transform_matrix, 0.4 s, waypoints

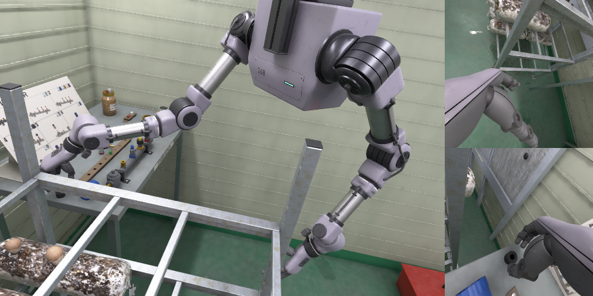R 651 -298 925, -1 0 -100, 100 -9 -1, 44, tips 15 17 124, 23 76 125, 5 76 125, -11 40 66, -27 38 60. L 49 136 758, 29 -85 -44, -56 -52 64, 96, tips 15 12 123, 26 -105 124, 5 -106 125, -16 -106 122, -40 -102 103. Base. Camera 635 586 1546, -50 -72 -48, -85 51 13
right matrix: 0.089 0.996 -0.006 0.651 0.996 -0.089 -0.002 -0.298 -0.002 -0.006 -1.000 0.925; gripper: 0.044; thumb: 0.015 0.017 0.124; index: 0.023 0.076 0.125; middle: 0.005 0.076 0.125; ring: -0.011 0.040 0.066; little: -0.027 0.038 0.060
left matrix: 0.776 -0.561 0.288 0.049 -0.063 -0.525 -0.849 0.136 0.627 0.641 -0.443 0.758; gripper: 0.096; thumb: 0.015 0.012 0.123; index: 0.026 -0.105 0.124; middle: 0.005 -0.106 0.125; ring: -0.016 -0.106 0.122; little: -0.040 -0.102 0.103
base: 0.000 0.000 0.000

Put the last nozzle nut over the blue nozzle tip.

right matrix: 0.089 0.996 0.002 0.651 0.996 -0.089 -0.003 -0.300 -0.003 0.003 -1.000 0.896
